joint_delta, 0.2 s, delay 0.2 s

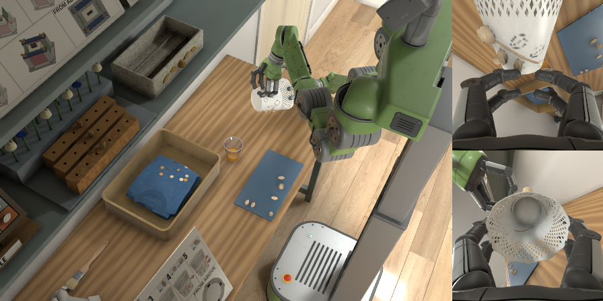R joints 50 -10 54 7 137 -135 58, 437 -246 162, 57 81 14, 63 -32 -71, 112, tips 18 -64 147, 18 64 147, -18 64 147, -18 -62 147. L joints -48 24 54 23 28 -131 56, 494 -143 235, 20 28 -94, -81 59 0, 20, tips 18 18 130, 18 -18 131, -18 -18 131, -18 18 131. Torso joints 824. Base. Camera -22 1138 1606, 28 -55 -78, -87 -49 3

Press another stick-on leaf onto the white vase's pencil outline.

R499501498498505497501485t499527503i502460501m502457501r502537501 L501536461489486522490499i500499500m500500500r500500500 B500500500
